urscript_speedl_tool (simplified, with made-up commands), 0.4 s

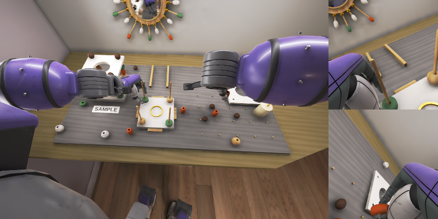R 220 373 288, 45 88 -13, 29 0 96, 7, tips 15 30 124, 16 60 125, 7 44 64, -10 42 56. L -87 433 325, 33 94 -3, -18 3 -98, 21, tips 14 -22 124, 15 -71 126, 7 -45 65, -10 -43 57. Base. Head 20 59. Camera 493, 0 86 51, 100 0 0

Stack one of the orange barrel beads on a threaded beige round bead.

right: speedl(in_tool([0.161, -0.020, -0.174, -0.20, 0.00, -0.39]), a=5)
right: rq_move(255)
right: set_thumb([0.000, 0.000, 0.000])
right: set_index([0.000, 0.000, 0.000])
right: set_middle([0.000, 0.003, -0.001])
right: set_ring([0.000, 0.000, 0.000])
left: speedl(in_tool([0.021, 0.006, -0.185, -0.12, 0.23, 0.16]), a=5)
left: rq_move(200)
left: set_thumb([0.003, -0.003, 0.000])
left: set_index([0.000, 0.000, 0.000])
left: set_middle([0.000, 0.001, 0.013])
left: set_ring([0.000, 0.003, 0.015])
set_base([0.000, 0.000, 0.000])
set_head([0.00, 0.00])
